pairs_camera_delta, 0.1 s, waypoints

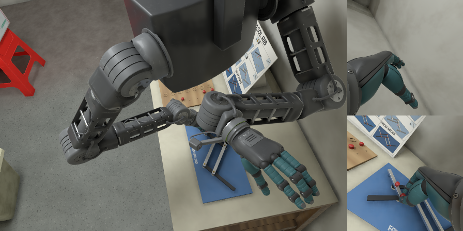R 138 58 1166, 14 57 81, 95 -29 4, 3, tips 15 34 125, 16 59 126, 7 44 66, -10 41 59. L 207 152 531, 53 85 1, -21 12 97, 96, tips 15 12 123, 21 -106 124, 4 -106 125, -13 -107 122. Base. Camera 1048, -11 -56 -82

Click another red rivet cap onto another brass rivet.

R: position x=+0 y=+0 z=+0 rotation rx=+0.4 ry=-0.3 rz=+0.2 grip=+4 thumb thumb_x=+0 thumb_y=-2 thumb_z=+0 index index_x=+0 index_y=+3 index_z=-1 middle middle_x=+0 middle_y=+0 middle_z=+1 ring ring_x=+0 ring_y=-1 ring_z=+0 | L: position x=+0 y=+0 z=-1 rotation rx=+0.1 ry=-0.4 rz=+0.0 | base forward=+0 left=+0 turn_left=+0.0
